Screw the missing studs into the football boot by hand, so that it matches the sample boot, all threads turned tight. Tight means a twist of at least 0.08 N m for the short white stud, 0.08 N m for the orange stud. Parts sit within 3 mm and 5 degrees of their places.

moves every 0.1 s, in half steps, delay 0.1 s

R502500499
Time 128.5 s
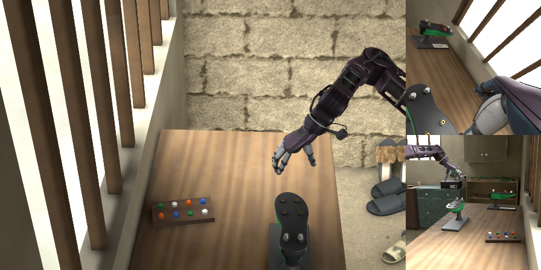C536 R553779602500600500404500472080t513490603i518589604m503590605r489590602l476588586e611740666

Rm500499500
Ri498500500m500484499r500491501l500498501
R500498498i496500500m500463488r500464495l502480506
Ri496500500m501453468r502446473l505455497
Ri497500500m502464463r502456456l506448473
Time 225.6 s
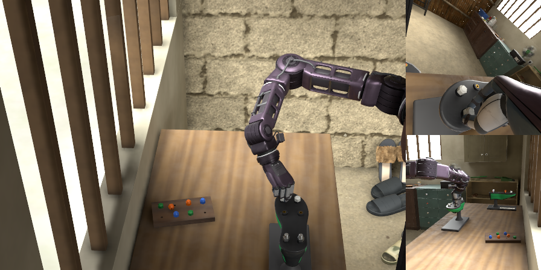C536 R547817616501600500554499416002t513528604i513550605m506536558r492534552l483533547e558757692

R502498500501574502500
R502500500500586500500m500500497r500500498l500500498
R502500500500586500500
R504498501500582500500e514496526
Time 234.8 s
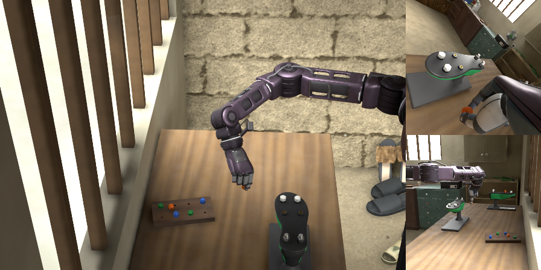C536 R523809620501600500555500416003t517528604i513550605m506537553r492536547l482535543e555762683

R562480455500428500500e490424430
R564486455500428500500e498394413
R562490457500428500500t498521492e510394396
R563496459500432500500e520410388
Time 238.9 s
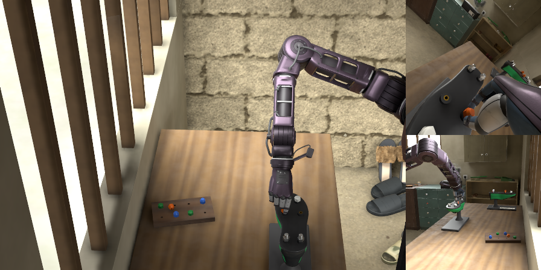C536 R547816602500600500487500401003t510527604i514549605m506537553r492536547l482535543e558738681

R502502499500546498500e493536521
R502502499500548500500e491550522
R502504499500564502500t508521492e488562518
R502502500500590500500e484556488
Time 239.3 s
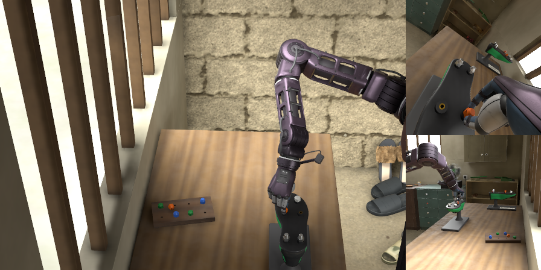C536 R547816602500600500448500415003t510528604i514550605m506537553r492536547l482535543e557746684

R502502500500610500500
R504502499500618500500e484490410
R507502497502618500500e496446378
R506502499502618500500e515420358
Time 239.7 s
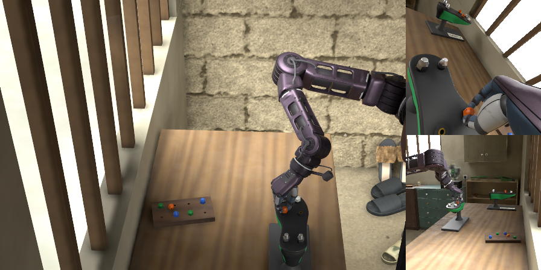C536 R547816602501600499405501469003t512528604i513550605m506537553r492536547l482535543e554748675

R504502499502618500500e537412353
R504502501504618501500e551426360
R504502501504620501500e559444370
R502500499501618502500e541484405
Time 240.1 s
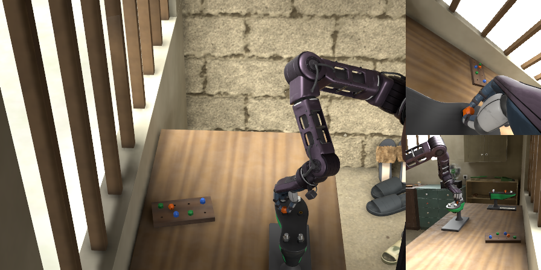C536 R547816603500600500415500552003t513528604i513551605m506537553r492536547l482535543e561731646

R502500499500592502500
R502502499500548500500
hold
hold
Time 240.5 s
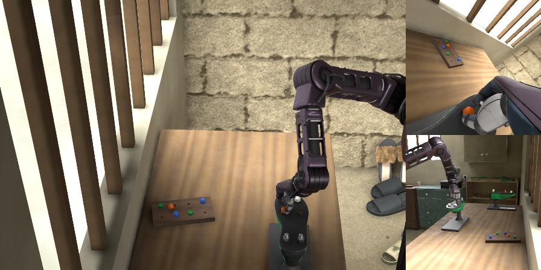C536 R547816603499600500453500588003t514528604i513551605m506537553r492536547l482535543e566730633

R502502499500496500500t503516495i503484494
R502502499500490500500t501505498i501494498
R502500499500478500500t500499500i500501500
R502502499500464500500t499497500i499503500e505486505
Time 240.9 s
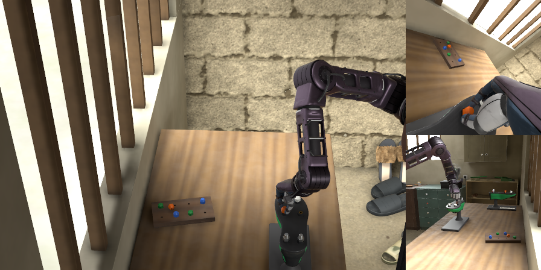C536 R547816603499600500446500584005t514527604i514552605m506537553r492536547l482535543e566730634

R502502499500434500500t499495500i499504500
R502500499500406500500
R504498501500392500500i500502500e484486566
R503500503500390500500m500500501r500499501l500499501e464516598
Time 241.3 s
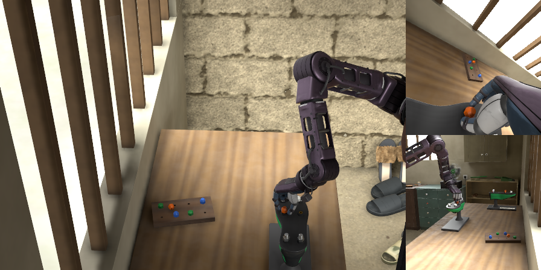C536 R547816603500600500407500537011t514523604i513556605m506537553r492536547l482535543e565725642

R502500500500390500500m500499505r500499504l500500502e451550628
R502500499500388500500m500499507r500499503l500499503e455574646
R500500498498390500500t499499500r500499506l501498504e469588649
R500500500498392500500i499501500m499500505r500499504l501498504e488586637
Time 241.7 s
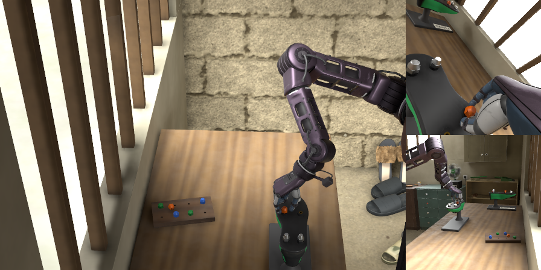C536 R547817602501600500409501458011t513522604i513557605m506536559r492534551l482534546e556739670

R500500502500394502500m499500502r500499504e503566610
R500500502500400502500m500500502
R500500498498414500500l500500501
R499498498498428500500l500500501
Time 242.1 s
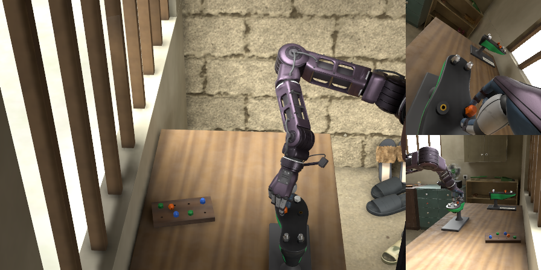C536 R547817603500600501454501411012t513522604i512557605m505536561r492534555l482533549e557746685

R499498498498436500500l500500501e501500502
R499498498500438500500e496534509
R500500500500432500500
R502500500500428500500
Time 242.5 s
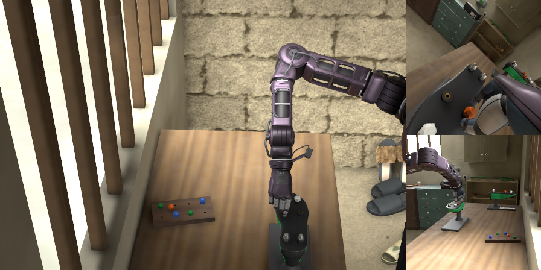C536 R547817603500600500500500400012t513522604i512557605m506536562r492533555l482533550e557747686

R502498499500422500500
R505500497500408500500e484534455
R505500497500394500500
R503500497498388500500e483520414
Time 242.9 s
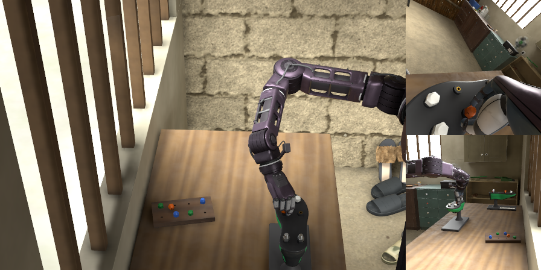C536 R547817603500600501566500425012t513522604i512557605m506536562r492533555l482533550e553758677

R502500499498400500500
R504498501500442500500e495498450
R504498501
hold
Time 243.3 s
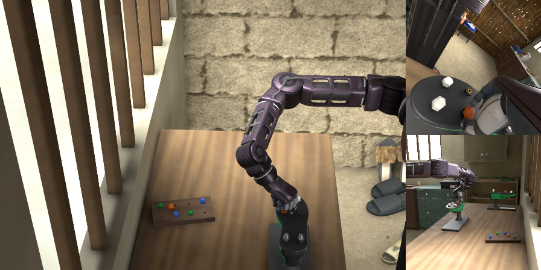C536 R547816602501600500593499462012t513522604i512557605m506536562r492533555l482533550e552758666

hold
hold
R502500499500474500500t500501500i500497500e502474467
R504500499500448500500t500504500i501495500e509436428
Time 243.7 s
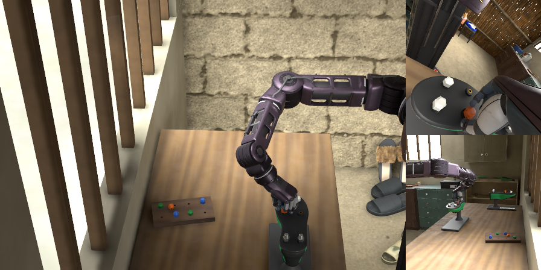C536 R547817603501600500595499469012t513522604i512557605m506536562r492533555l482533550e552757663

R502498499500450502500i501494500e514426421
R500496498501466502500i501494500e520438433
R501498502500482502500t500503500i500495500
R501498502500492500500t500503500i500498500e506488485
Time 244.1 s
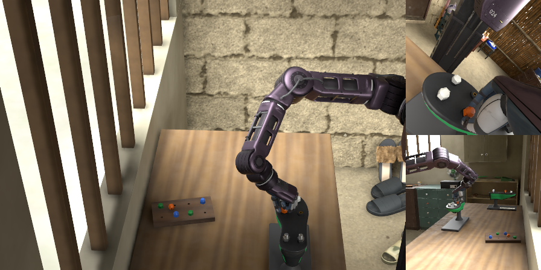C536 R547817602500600500600500496006t513525604i513551606m506536562r492533555l482533550e555745650

Rt500502500i500496499
R502500500502502500500t501510497i502487495m500500499r500500499l500500499
R502500499500522500500t502517494i504479491m500500497r500500497l501500498e496504524
R502500500500546500500t502520492i504477489e491510553
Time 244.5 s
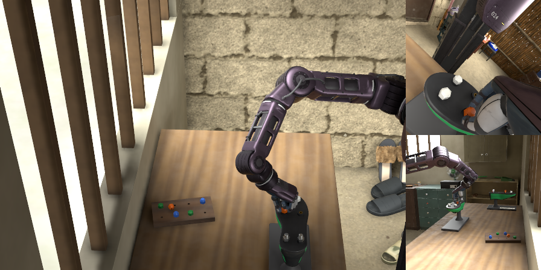C536 R547817603501600501600499495004t513526604i513550606m506536561r492533555l482533549e555744649

R501500502500578502500t502520492i504477490m500500497l501500498e487522591
R502500500501604502500m500500497r500500498l500500498e492530619
R501498502500618500500t505519493r500500498e502536630
R502498500498620500500m500500497r500500498l500500498e512530616
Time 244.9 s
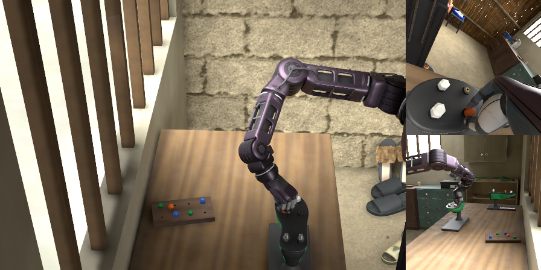C536 R547817603500600501571501430002t510528603i515550606m506536557r492533551l482533546e554750673

R502498500498608500500
R502498500498592501500t507519493i503477489m500500497r500500498l500501498
R502500499500582502500
R502498500500568500500
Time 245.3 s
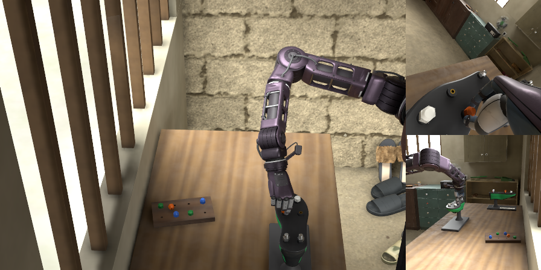C536 R547817602500600500508500400003t512527604i513550606m506536554r492533549l482534544e557744683

R503498503500556500500i504478490m500501499r500501499l500501499e514440485
R505500503500548500500e507478497
R506500501500546500500e498518516
R506500501500550500500e492544525
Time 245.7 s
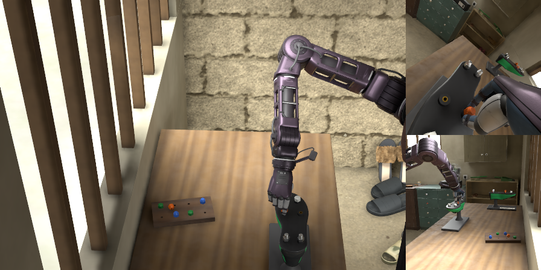C536 R547817603501600500475500403003t513527604i514550606m506537553r492534548l482535543e559737681

R506500501500568500500r499501499l500501499e489554514
R504498501500592500500
R504498501500610502500
R504498499500618502500e483498414
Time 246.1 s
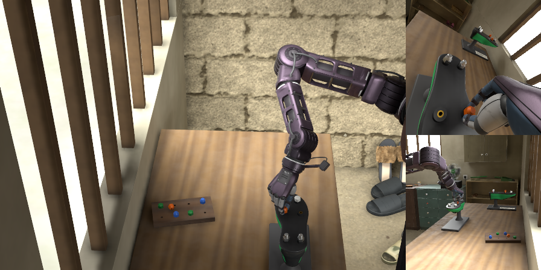C536 R547817603501600499421500439003t513528604i514550606m506537553r491535547l482535543e555747680

R504500499502620500500r500501499e495458380
R506500499502622500500e516426356
R504498499502622500500e537416351
R504498501504622501500e554424357
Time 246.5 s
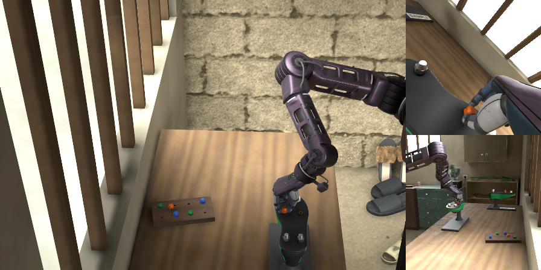C536 R547817603501600499403501523003t513528604i514550606m506537553r491536547l482536542e558734652

R504498501503620503500e554454377
R502496499501620502500e533494413
R502496499500590502500
R502498499500542500500e505508479
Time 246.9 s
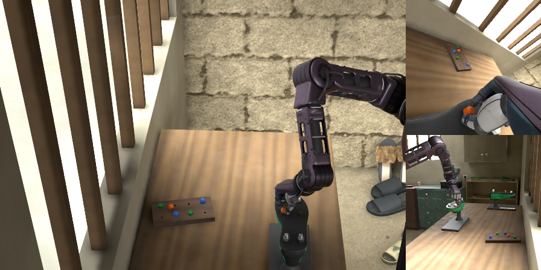C536 R547817603500600500449500586003t513528604i514550606m506537553r491536547l482536542e565730634

hold
hold
Rt503519493
R502498499500496500500t502509497i501489496
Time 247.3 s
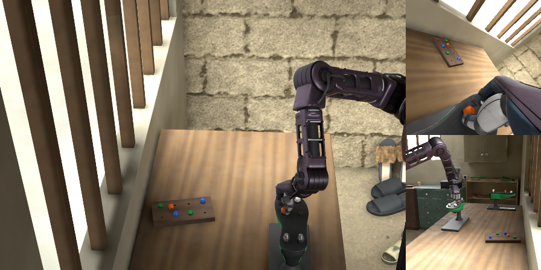C536 R547817603500600500453500588003t513527604i514550606m506537553r491536547l482536542e566730633

R502498499500492500500t500499500i500501500
R502498499500480500500t500498500i500502500
R502498499500462500500t500496500i500504500
R502498500500432502500t500494500i500506499m500499503r500500501l500499502
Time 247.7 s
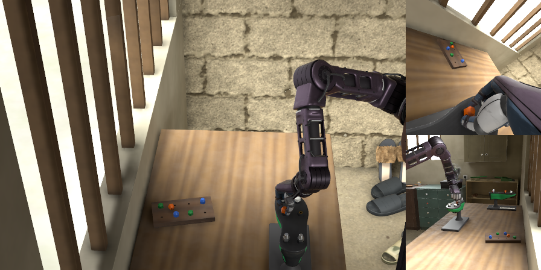C536 R547817603500600500439500580007t513525604i514553606m506537553r491536547l482536542e566729634

R502498500500406502500t499496500i499506499m500500505r500499503l500499503
R504498501500392500500i499503500m500500505r500498506l501498505e487486565
R506500501500388498500m499500505r500499504l500499503e466514599
R504500499500388500500i500499500m499500505l501498503e453546629
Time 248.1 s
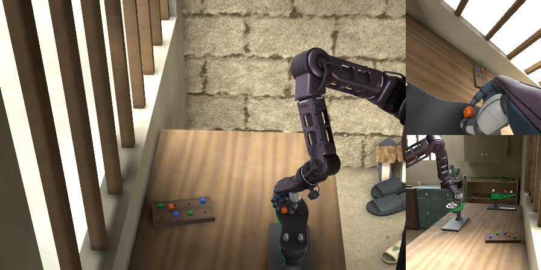C536 R547817603500600500401500516014t513521604i513558606m506537558r491534552l482534547e562727648

R502500499498388500500i500499500m500500502r500500502l501499502e455576646
R500498498498388500500m500500502l501499502e471588647
R500498500498390501500t500501500e491584635
R500500500498396501500r500500502l500500501e504564604
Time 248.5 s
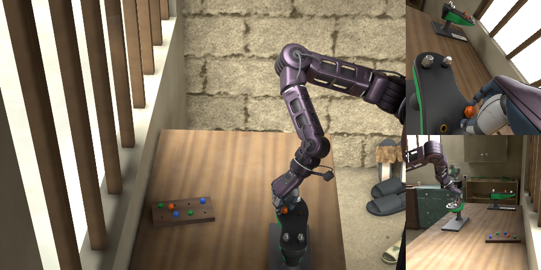C536 R547817603501600500421501438013t512521604i513558606m505536562r492534554l482532549e556743678

R500500500500400500500m500500501
R500500500500412500500
R499498498498428500500e505490512
R499498498498438500500e500516510
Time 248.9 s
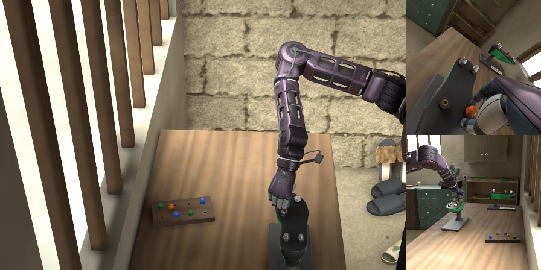C536 R547817603501600500474501403012t513522604i513558606m505536562r492534555l482532550e558744686

R498500500500436500500
R500500500500428502500
R502498499500422500500
R504498499500414500500
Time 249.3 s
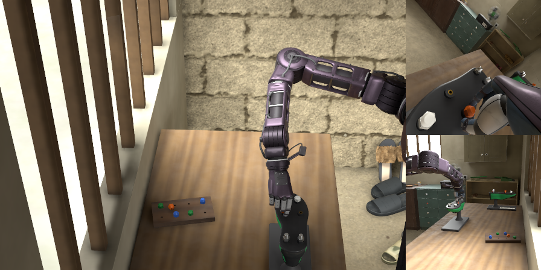C536 R547817603500600500517500401012t513522604i513558606m505536562r492534555l482532550e557750686

R505500497498400500500
R502500499498392500500e481526424
R502500499500388500500
R504498499500404500500e492496414
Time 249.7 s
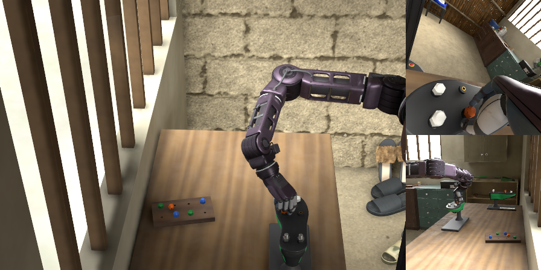C536 R547817603501600500585499447012t513522604i513558606m505536562r492534555l482532550e552759671

R504498499500446500500
hold
hold
hold
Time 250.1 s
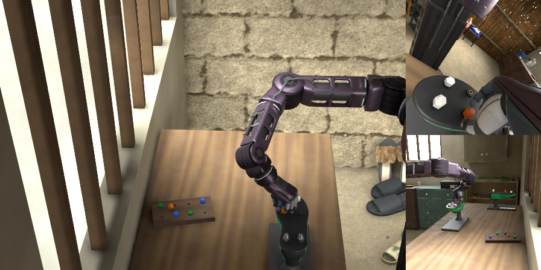C536 R547816603501600500595499469012t513522604i513558606m505536562r492534555l482532550e552758664

hold
R505502497501474502500t500502500i500496500e505458462
R504502499502450500500t500504500i500494500e516416415
R500496498500452500500e524416409
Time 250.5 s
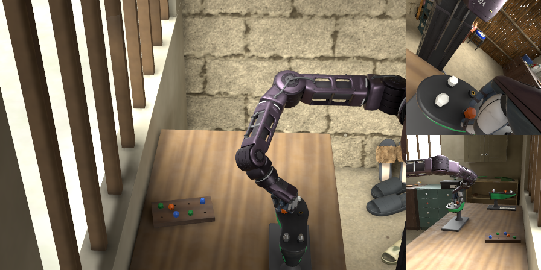C536 R547817603501600501599499486010t513523604i513555606m505536562r492534555l482532550e553750655

R500494498500466502500t500499500i500494500e526438426
R501498502500482502500i501494500e518464457
Ri501494500
Rt500507499i501492497m500500499
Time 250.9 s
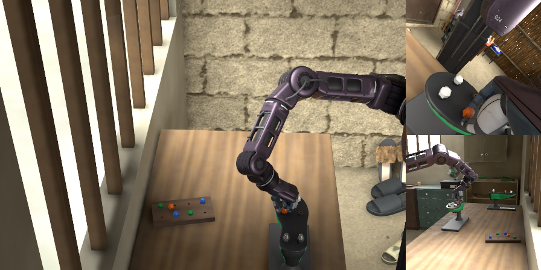C536 R547816603500600500600500502008t513523604i513550606m505536562r492534555l482532550e557741645

R500500500500502500500t501516496i502484493m500500497r500500498l500501498
R500500500502520500500t502523492i504477488l501500498e494506523
R500500500502546500500t502520492i504478489m500500497r500500498e489508549
R501500502500574500500t502520492i504477489m500500497r500500498l501500498e484514585
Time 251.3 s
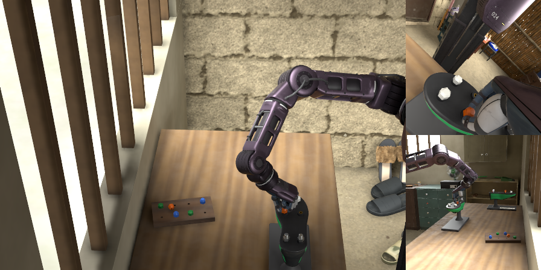C536 R547817603500600501600500492003t512527604i514549605m505537560r492534553l482533548e557741647

R501500502500596500500i503478490r500500498e486522614
R501500502500610500500t505519493m500500497r500500498l500500498e494522622
R502500500500612502500t507519493r500500498l500500498e504518614
R500500500500610502500e512512599
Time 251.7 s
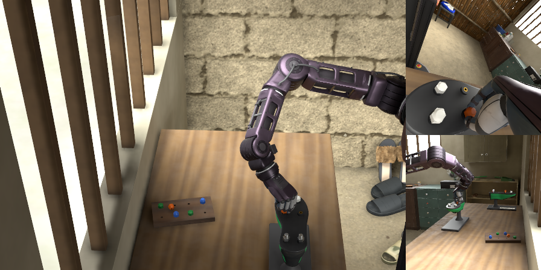C536 R547817603500600501564501423003t509528603i514550606m505537556r492534551l482533546e555745673

R500498500498606501500t508519493m500500498r500500498l500501498e516492572
R502498500496588499500
R502498500498564500500
R502500500500550500500m500501498r500501498l500501499e512458495
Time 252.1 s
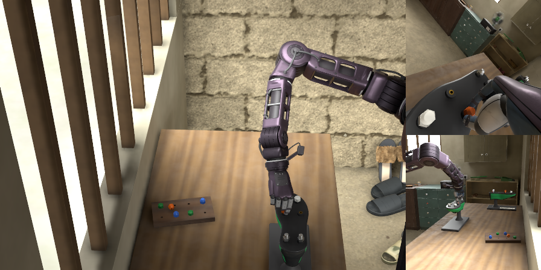C536 R547817603500600500506500400003t512528604i514550606m505537554r492534549l482534544e558739680

R504500501500546500500e507484506
R505500503498548500500e504500511
R506500501500552500500e497524520
R506500501500560500500e492546525
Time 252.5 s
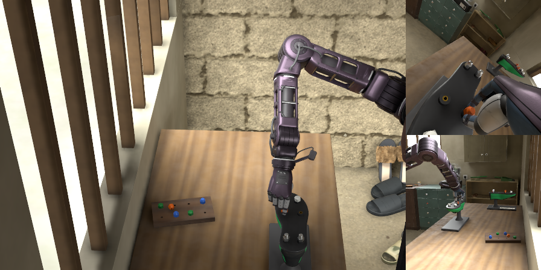C536 R547817603500600500476500403003t513528604i514550606m505538553r492535547l482535543e559737681

R504498501500564500500r500501499l500501500
R504498501500574500500
R504500501500592500500
R504498499500606502500e483510434
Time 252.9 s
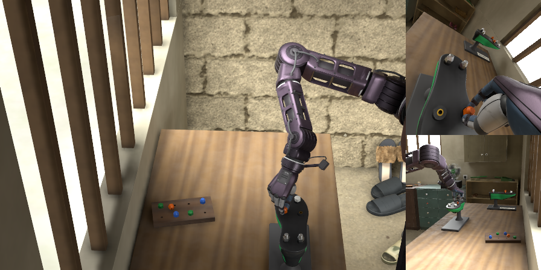C536 R547817603501600500426501433003t514528604i514550606m505538553r492536547l482535543e556745680

R506498499500612502500e487490407
R507500497500612500500e501458383
R506500499500610500500e520434371
R506498499502610500500e538428367
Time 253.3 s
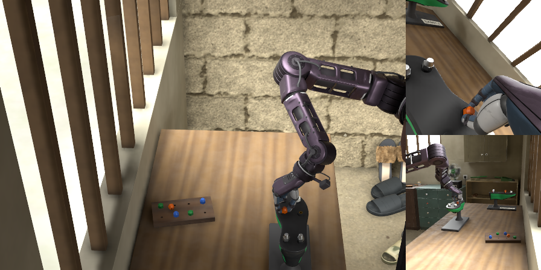C536 R547817603501600499400501507003t514528604i514550606m505538553r492536547l482535543e556738658

R504498499502612500500e551436372
R504498499502612500500e554454385
R502498499500612502500i504476489e536488416
R502498499500586502500
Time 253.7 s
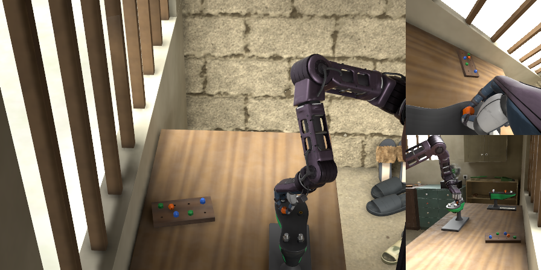C536 R547817603500600500437500578004t514527604i514550606m505538553r492536547l482535543e566729635

R502498499500542500500
hold
hold
R504498499500496500500t502515495i503483493
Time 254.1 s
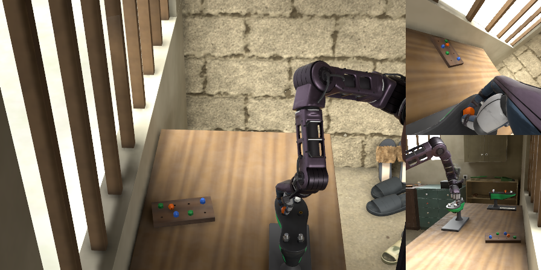C536 R547817603500600500453500588004t514527604i513549606m505538553r492536547l482535543e566730633

R502498499500490500500t500505499i501494498
R502498499500480500500t500499500i500501500
R504498499500464500500t500497500i500503500
R502498499500434500500t500495500i500504500e506476520
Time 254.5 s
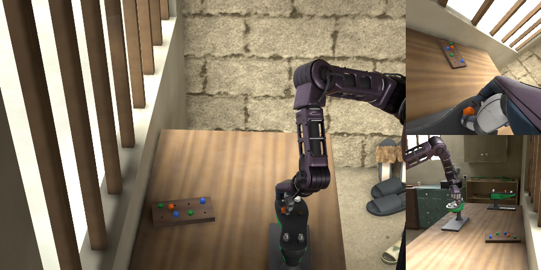C536 R547817603500600500443500582006t514526604i513552606m505538553r492536547l482535543e566730634

R502498500500406500500t499494500i500506499m500499504r500500503l501498502
R504498501500392500500t499497500r500499503l500499502e485486564
R506500501500390500500t499500500i500503499m500499507r500498506l500499503e463516598
R504502499500390500500m500500505r500500504l500499502e450550626
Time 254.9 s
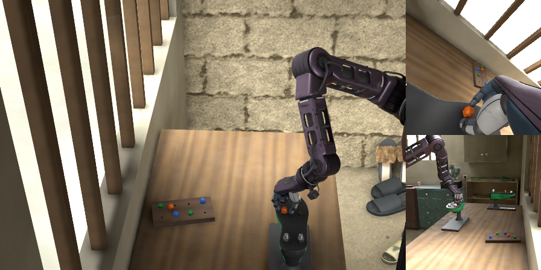C536 R547816603500600500404500528013t514521604i513557605m505537556r492535549l482534545e565725642

R500500498498392500500i500499500m500500505r500500503l501498503e456574644
R500498498498392500500t499500500m500500502r500500502l501499503e471582647
R502498500498392501500m500500502l501499502e488586637
R500498500498394501500r500500502e502576615
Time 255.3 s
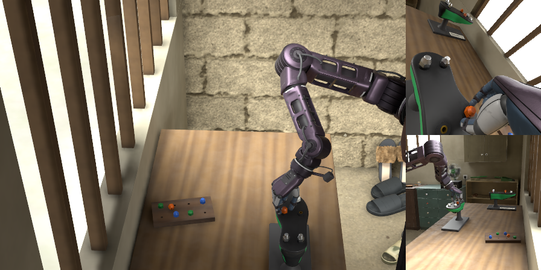C536 R548817603501600500419501442012t513522604i513557605m505536561r492534554l482532548e556743677

R500500502500396500500l500500501e509548582
R498500500500412500500r500500501
R499500498498426500500
R499500498498432500500l500500501e501504504
